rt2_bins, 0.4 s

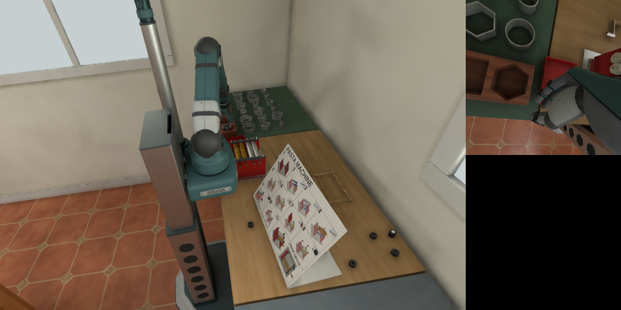R 168 504 105, -49 36 -79, 66 -44 -61, 16, tips 15 31 125, 24 63 126, 6 62 126. Base. Camera 46 -744 865, 11 78 -62, 98 -19 -8

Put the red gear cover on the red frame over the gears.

0 138 119 122 94 131 83 211 128 128 128 128 128 128 128 128 128 128 128 128
